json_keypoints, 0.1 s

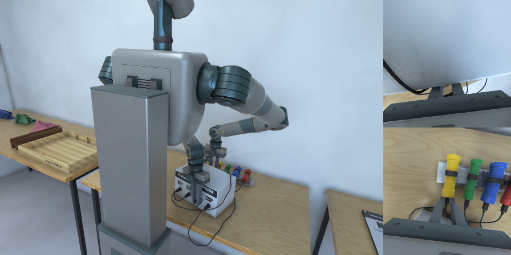R 508 -56 56, 0 0 -100, 2 -100 0, 22. L 220 -85 56, 1 -7 -100, -23 -97 7, 19. Base. Camera -581 -436 739, 84 42 -33, 46 -89 5
{"right": {"points": [507.8, -56.3, 175.9, 507.6, -35.2, 55.9, 508.3, -77.4, 55.9]}, "left": {"points": [219.3, -76.8, 175.3, 215.5, -104.4, 57.0, 224.6, -66.5, 54.3]}, "base": [0.0, 0.0, 0.000]}

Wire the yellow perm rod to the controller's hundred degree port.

{"right": {"points": [507.0, -55.6, 182.4, 506.8, -34.5, 62.4, 507.5, -76.7, 62.4]}, "left": {"points": [218.9, -75.5, 187.7, 215.1, -103.4, 69.4, 224.3, -65.3, 66.6]}, "base": [0.1, 0.0, 0.000]}
